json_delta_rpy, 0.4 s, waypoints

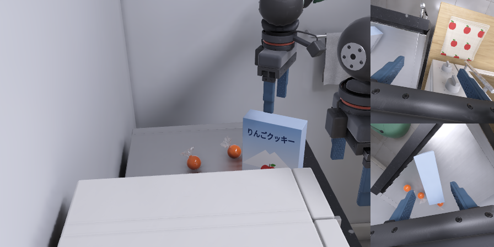R 702 27 250, 0 1 -100, 52 85 1, 72. L 644 313 257, 0 0 -100, 0 100 0, 110. Camera 901 859 678, 0 -87 -50, -100 3 -5

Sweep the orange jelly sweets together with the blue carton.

{"right": {"position": {"x": -0.4, "y": -0.6, "z": -50.0}, "rotation": {"roll": -0.2, "pitch": -0.1, "yaw": 0.0}, "grip": 0.63}, "left": {"position": {"x": 0.1, "y": 0.1, "z": -0.2}, "rotation": {"roll": 0.0, "pitch": 0.1, "yaw": 0.0}}}
